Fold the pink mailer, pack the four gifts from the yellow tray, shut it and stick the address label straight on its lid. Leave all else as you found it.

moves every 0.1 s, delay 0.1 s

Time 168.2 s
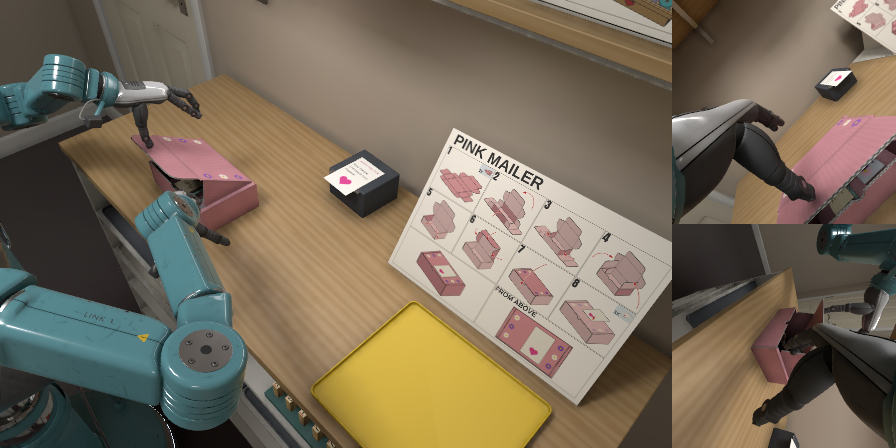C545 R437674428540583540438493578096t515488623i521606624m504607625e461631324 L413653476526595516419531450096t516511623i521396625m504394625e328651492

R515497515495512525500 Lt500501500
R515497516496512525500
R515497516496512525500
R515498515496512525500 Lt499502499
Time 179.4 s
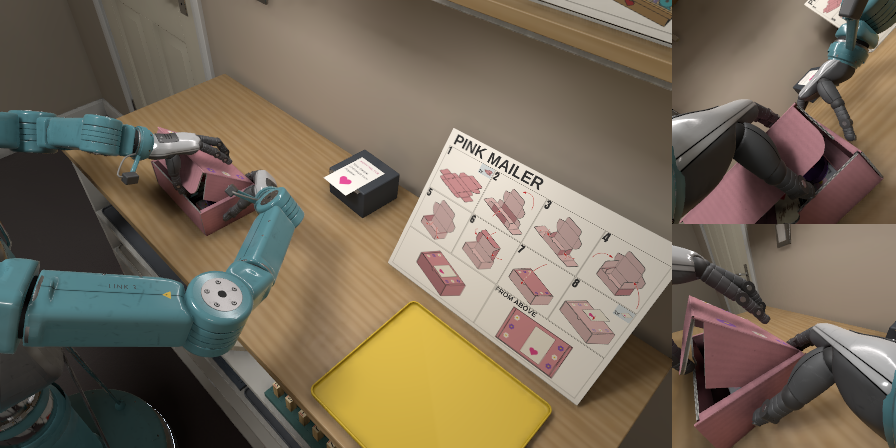C545 R445689462431566529531491595096t515488623i521608623m504607625e455648356 L428675464528595517419533452096t515510623i521394624m504394625e335660482

Lt500497500
Ri501502499
hold
Lt500498501
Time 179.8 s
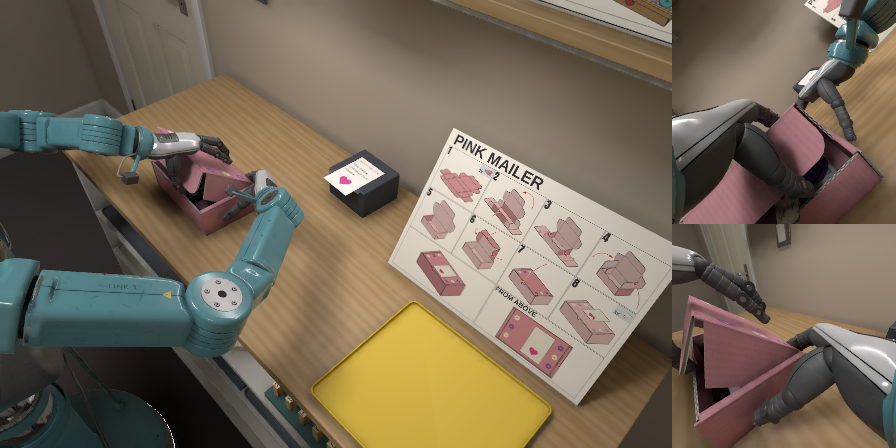C545 R445689462431566529531491595096t515488623i521608623m504607625e455648356 L428675464528594517419533452096t516509623i521394624m504394625e335660482

hold
Ri501501499
Ri501501499
Ri501501499
Ri501502499
Lt500497500
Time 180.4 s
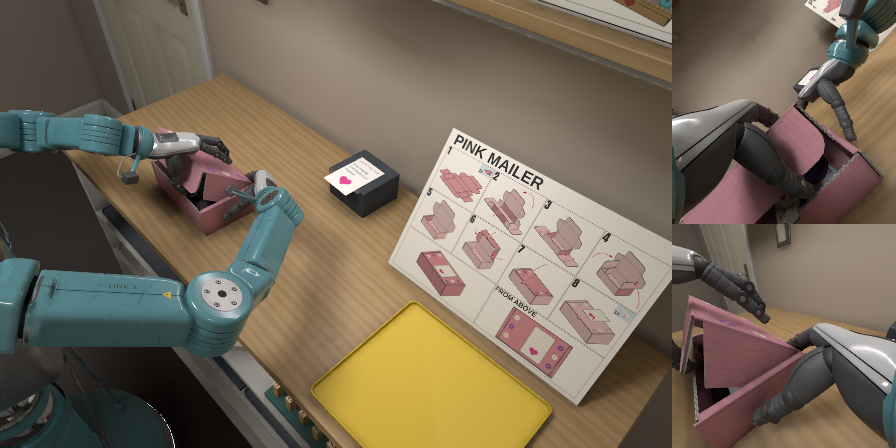C545 R445689462431566529531491595096t515488623i521608623m504607625e455648356 L428675464528594517419533452096t516510623i521394624m504394625e335660482

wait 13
Ri501502498
hold
hold
hold
Li500505501m500505500
Li500510502m500519501
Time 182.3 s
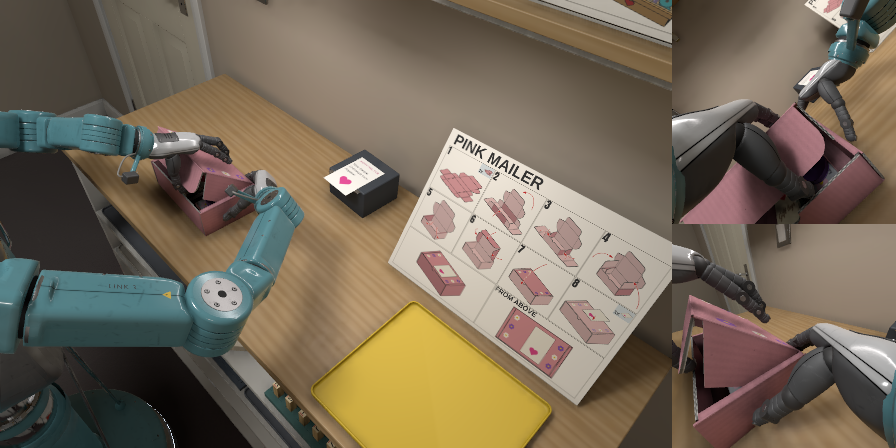C545 R445689462431566529531491595096t515488623i521608623m504607625e455648356 L428675464528594517419533452096t516509623i521394624m504394625e335660482

Ri501502498 Li501519504m500519501
Ri501502498 Li501519503m499514502
Li501519502m499512502
Li500519500m499512502
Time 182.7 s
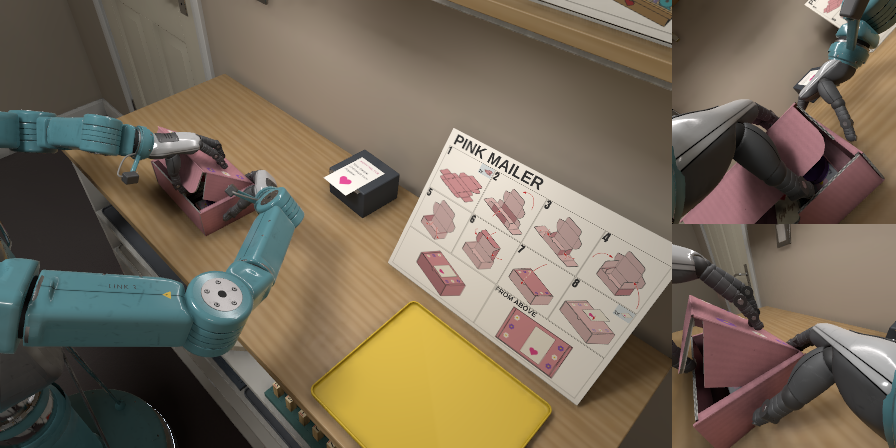C545 R445689462431566529531491595096t515488623i521607623m504607625e455648356 L428675464528594517419533452083t516509623i522410628m504412626e335660482

Li500519500m500512501
Ri500504498 Li500519499m500514500
Ri499501499 Li500519499m500516498
Ri499500500 Li499519498m500518496
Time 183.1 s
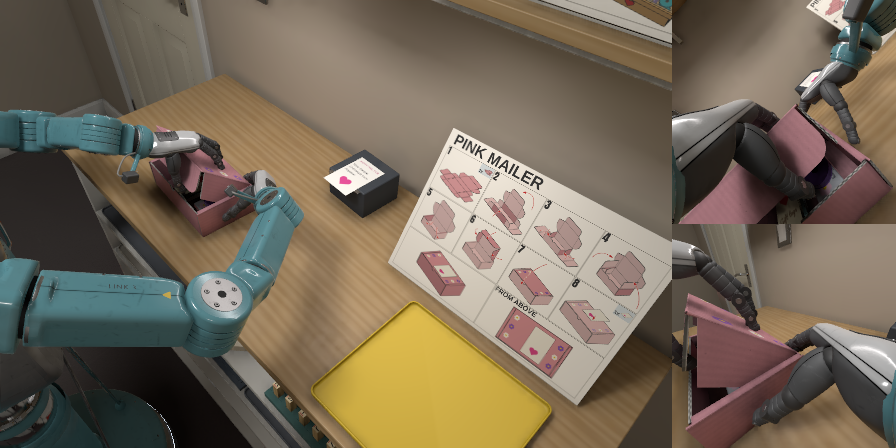C545 R445689462431566529531491595096t515488623i522606624m504607625e455648356 L428674464530594518419535452075t516510623i523419628m503420629e335660482

Li498519498m501518495
hold
hold
hold
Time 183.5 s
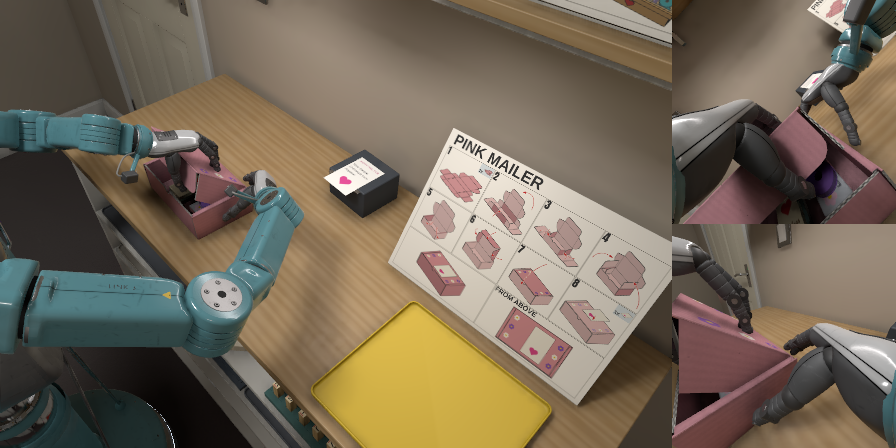C545 R445689462431566529531490595096t515488623i521604625m504607625e455648356 L428673464531594518420535452063t516510623i522431628m503433626e335660482

Li499511497m501511499
Li498513496
hold
Lt499496501i499508498
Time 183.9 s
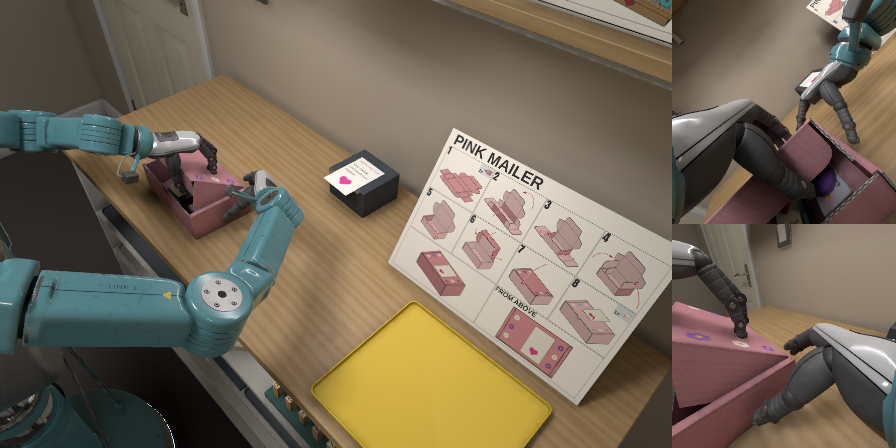C545 R445689462431566529531490595096t515488623i521604625m504607625e455648356 L428674464530594518419535452057t516510623i521438626m504438627e335660482

hold
Li500507498
hold
hold
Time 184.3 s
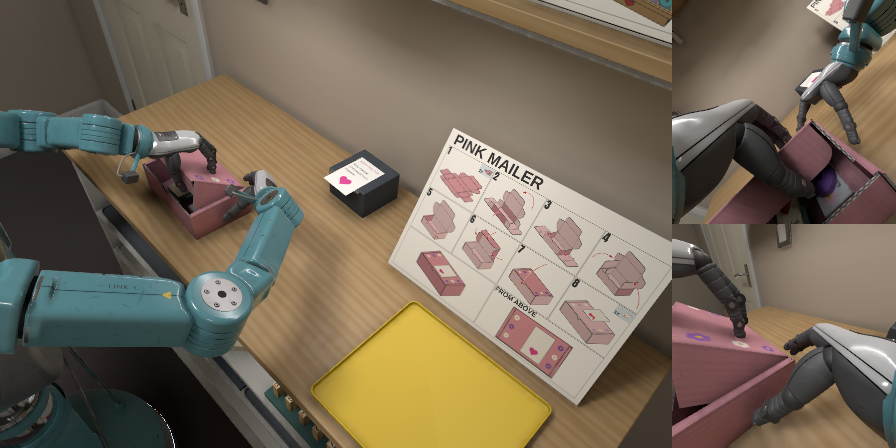C545 R445689462431566529531490595096t515488623i521604625m504607625e455648356 L428674464530594518420535452054t516509623i521439626m504439627e335660482

hold
hold
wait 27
L495505496497501504500
L491507493496502507500
